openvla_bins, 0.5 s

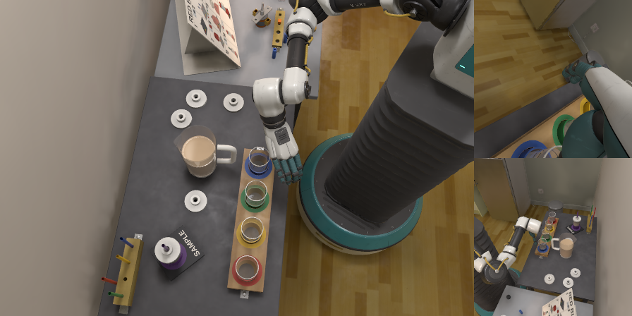R 130 -8 1216, -3 35 93, 44 85 -30, 96, tips 15 -33 110, 21 127 110, 4 127 112, -12 128 108, -30 122 87. Base. Camera 1275, 0 -36 -93

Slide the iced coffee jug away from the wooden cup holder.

91 128 112 128 153 192 255 128 130 129 127 125 129 128 126 129 128 124 130 129 126 130 128 128 128
